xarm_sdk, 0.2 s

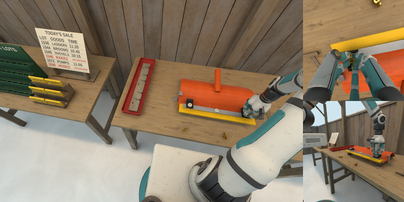R 491 -289 102, 0 0 -100, 92 39 0, 11, tips 0 -21 147, 12 -6 148, 8 5 149, 0 10 145, -16 -4 146. Base. Camera 10 199 833, 52 10 -85, 20 -98 0
arm.set_servo_cartesian([491.1, -289.3, 101.8, -179.8, -0.2, 112.9])
arm.set_gripper_position(57)
arm.move_thumb(0.0, -20.8, 147.0)
arm.move_index(12.4, -6.3, 148.4)
arm.move_middle(8.0, 4.6, 149.4)
arm.move_ring(0.1, 9.8, 145.3)
arm.move_little(-15.7, -4.3, 145.8)
base.move(0.0, 0.0, 0.0)

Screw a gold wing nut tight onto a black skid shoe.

arm.set_servo_cartesian([491.0, -289.8, 100.9, -179.8, -0.2, 92.4])
arm.set_gripper_position(0)
arm.move_thumb(0.0, -9.0, 141.0)
arm.move_index(-6.7, 2.2, 136.8)
arm.move_middle(-6.9, -9.6, 136.9)
arm.move_ring(2.4, -4.3, 137.5)
arm.move_little(-2.7, -0.3, 137.8)
base.move(0.0, -0.1, 0.0)
